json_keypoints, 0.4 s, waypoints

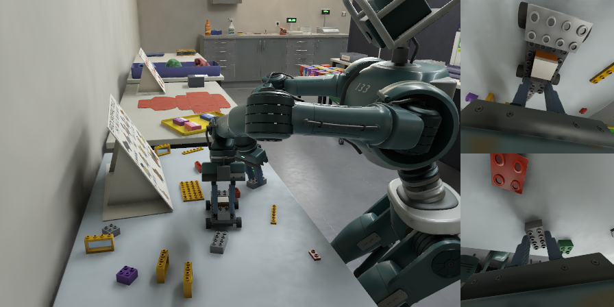R 387 -96 25, -22 -27 -94, 78 -62 -1, 30. L 451 163 53, -6 34 -94, -98 -21 -1, 30. Base. Camera 309 1005 533, 14 -92 -36, -99 -15 0
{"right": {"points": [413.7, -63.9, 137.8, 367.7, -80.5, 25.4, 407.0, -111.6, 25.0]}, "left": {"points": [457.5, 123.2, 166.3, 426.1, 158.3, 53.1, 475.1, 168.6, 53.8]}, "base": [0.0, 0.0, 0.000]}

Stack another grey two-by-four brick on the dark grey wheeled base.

{"right": {"points": [414.0, -64.5, 135.2, 379.5, -89.9, 22.6, 396.2, -103.1, 22.5]}, "left": {"points": [458.0, 123.1, 166.3, 419.2, 156.6, 53.1, 482.9, 170.0, 53.9]}, "base": [0.0, -0.1, 0.000]}
